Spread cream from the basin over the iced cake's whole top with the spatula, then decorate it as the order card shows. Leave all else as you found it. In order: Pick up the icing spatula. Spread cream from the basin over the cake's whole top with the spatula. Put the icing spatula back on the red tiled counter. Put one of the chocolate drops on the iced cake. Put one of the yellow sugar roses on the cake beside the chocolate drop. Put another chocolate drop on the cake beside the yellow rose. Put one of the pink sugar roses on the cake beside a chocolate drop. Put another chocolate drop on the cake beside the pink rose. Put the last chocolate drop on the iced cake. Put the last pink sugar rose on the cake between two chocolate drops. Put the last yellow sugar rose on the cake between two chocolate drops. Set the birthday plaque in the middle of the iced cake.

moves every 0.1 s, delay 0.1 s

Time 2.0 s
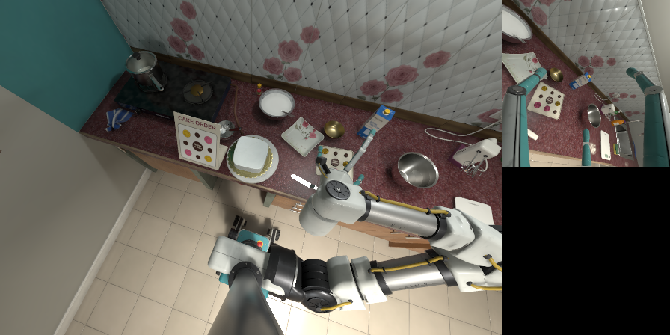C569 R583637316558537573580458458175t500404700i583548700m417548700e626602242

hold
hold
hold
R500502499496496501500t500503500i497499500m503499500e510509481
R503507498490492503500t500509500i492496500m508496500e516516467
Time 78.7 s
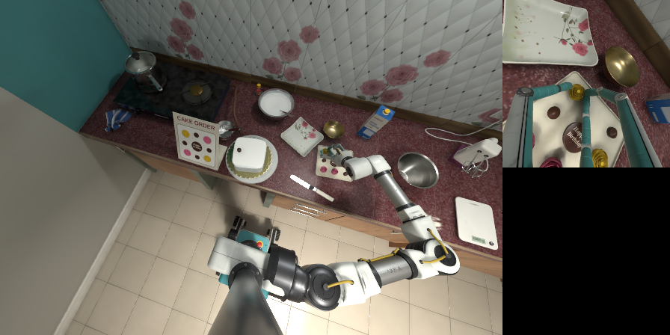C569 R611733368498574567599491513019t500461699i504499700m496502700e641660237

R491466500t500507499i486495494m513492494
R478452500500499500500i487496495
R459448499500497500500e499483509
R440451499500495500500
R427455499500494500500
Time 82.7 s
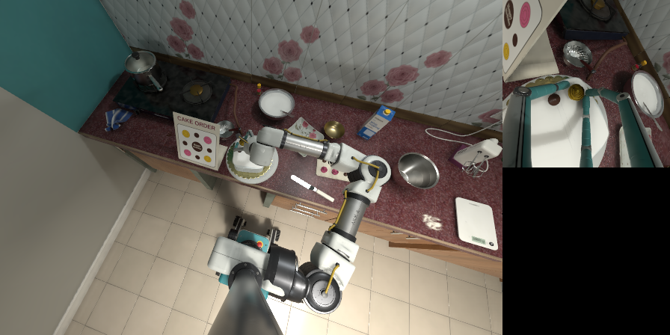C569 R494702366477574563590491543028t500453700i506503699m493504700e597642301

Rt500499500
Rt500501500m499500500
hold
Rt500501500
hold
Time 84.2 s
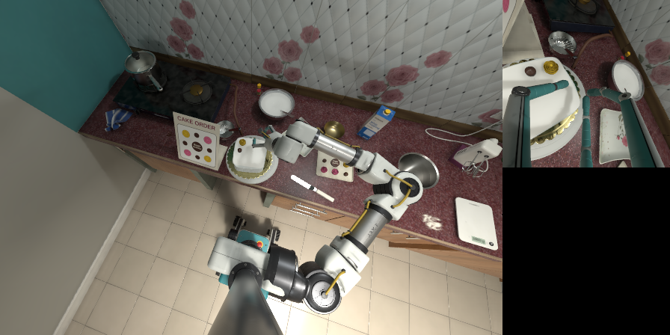C569 R523692366478574563590491542030t500453699i507504699m492504700e619640282

R583509496e547517436
R583512496e542519435
R583514496500501499500e535519437
R583517497e530519438
R582519497500501500500e525518439
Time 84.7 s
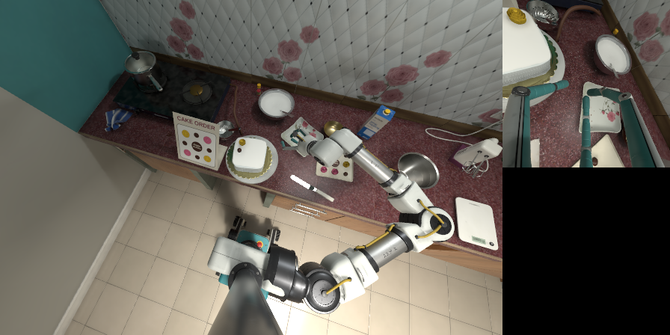C569 R556697365478574564591491541030t500453699i507504699m492504700e635647257

R581522497500501500500
R580525496
R580527496500502499500
R580528496
R580528496
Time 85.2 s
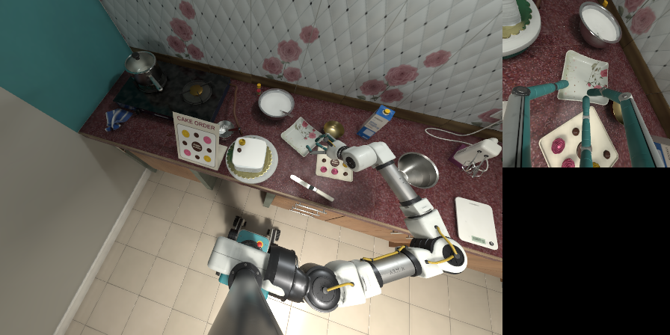C569 R590708364479574564591491540030t500453699i507504699m492504700e641654237

R580528496
R580528497501501500500
R578527497e501512484
R573526497e500511489
R565523497e500509495
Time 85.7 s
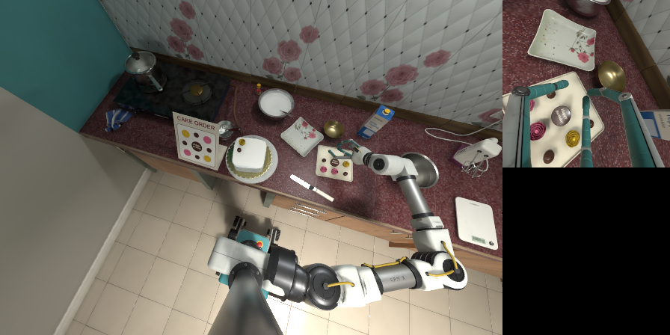C569 R622720364479574564592492539030t500453699i507504699m492504700e642660228

R551518497500501499500
R536512498
R520505499
R510502499
hold
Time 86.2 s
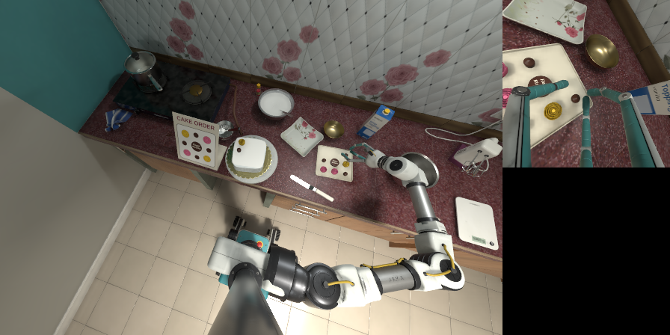C569 R637725363480574564592491539030t500453699i507504699m492504700e642661228

hold
hold
hold
R499509499t500505500i496498500m505498500
R501519499500501500500
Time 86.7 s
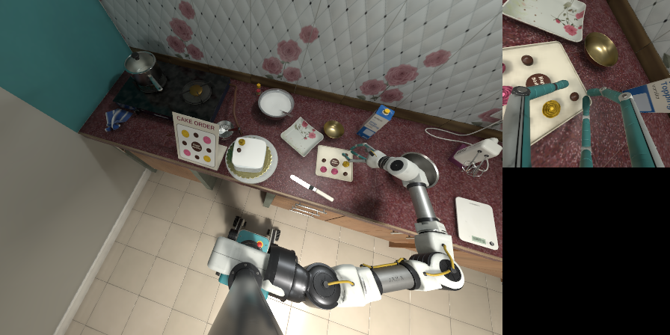C569 R637726363480574564592491539029t500454699i507504699m493504700e642662228

R501524499t500505500i496498500m505498500
R501520500t500505500i497498500
R499512500t500505500
Rt500505500m503499499
Rt500505500
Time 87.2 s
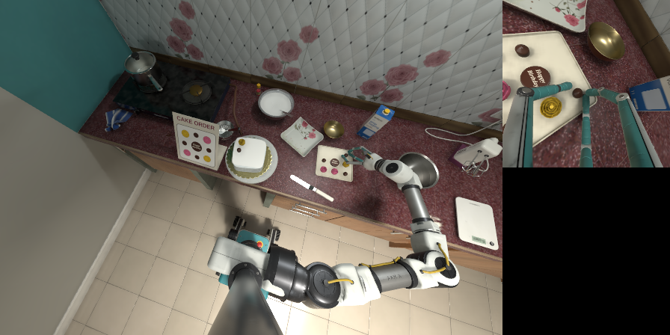C569 R638734363481574564592491538020t500462699i505502700m495502700e641664228

Rt500505500
Rt500505500
Rt500505500
Rt500505500
Rt500505500
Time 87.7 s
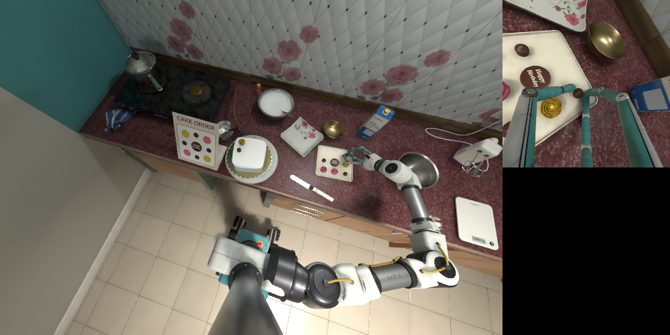C569 R638734363481574564592491538015t500470699i505502700m495502700e641664228

Rt500505500
Rt500502500i494498498m505497498
Rt500505498i489495495m511494495
Rt500509497i484492493m516491493
Rt500510497i484492493m517491492
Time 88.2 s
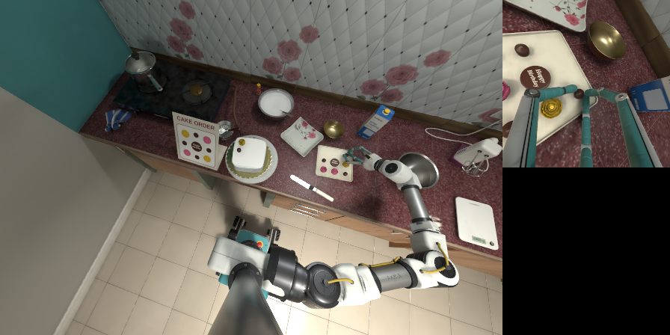C569 R638734363481574564592491538011t500474699i503499699m496503700e641664228

hold
Rt500505499i489497496m512493495
R499497499
hold
hold
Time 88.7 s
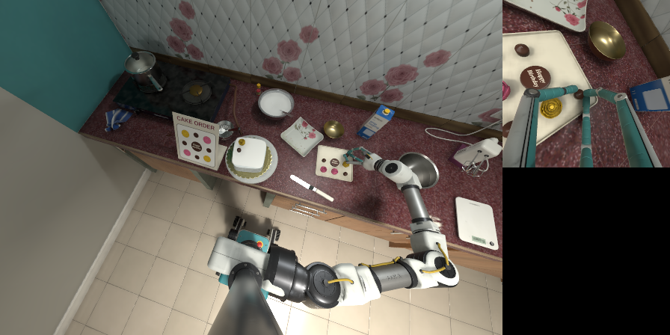C569 R638734363481574564592491538010t500474699i503498699m496503700e641664228

R498487499
R496475499
R487460500500499499500
R475452501500497499500
R455453501500495500500
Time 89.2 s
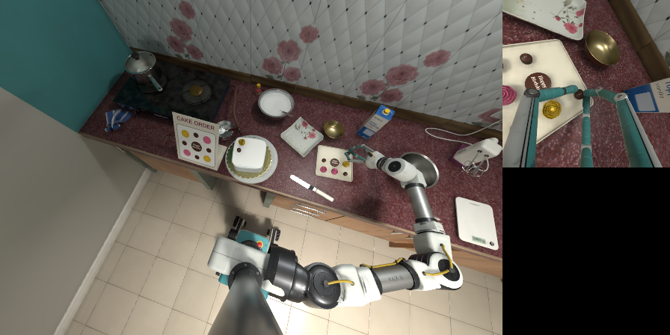C569 R635724363481574564592491539010t500474699i503498699m496503700e641661227

R439458502500494500500
R427463503500492500500e500487508
R422465503500492500500
R420466503500491500500
R419467503500491500500
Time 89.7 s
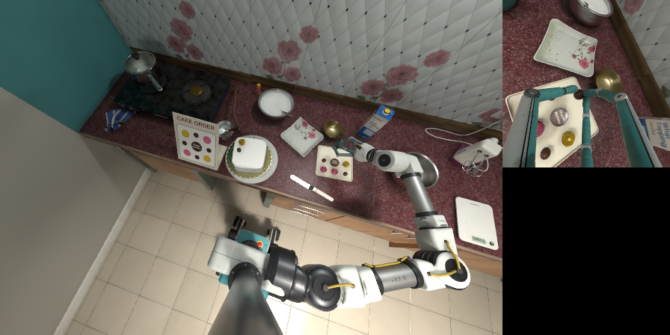C569 R607709364474574562587490547010t500474699i503498699m496503700e642656231

R419468503500491500500
R418470503500492500500
R418473502499491500500e492489536
R417476502499491500500e490488539
R416480503500491501500e487489542
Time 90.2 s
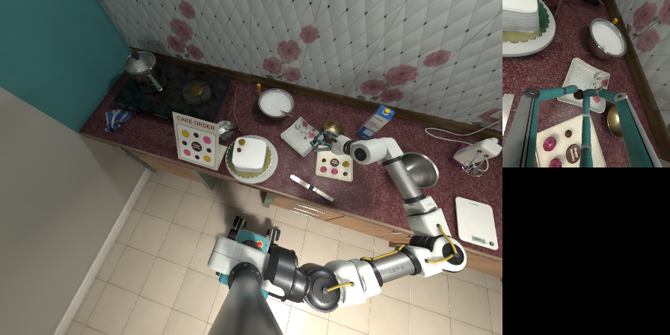C569 R574697365467574558581490558010t500474699i503498699m496503700e639652245

R415484503500491501500e484490545
R415487503500491500500
R415490503500491500500
R414492503500491500500
R414494503500491500500
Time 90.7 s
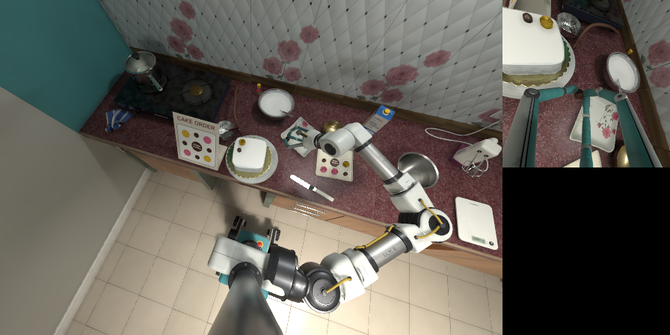C569 R540692367460574554573491567010t500474699i503498699m496503700e631647266

R414495503501491500500e465491552
R416497503501491500500e462491550
R424502502501492500500
R437509501500494501500
R458520500500496501500
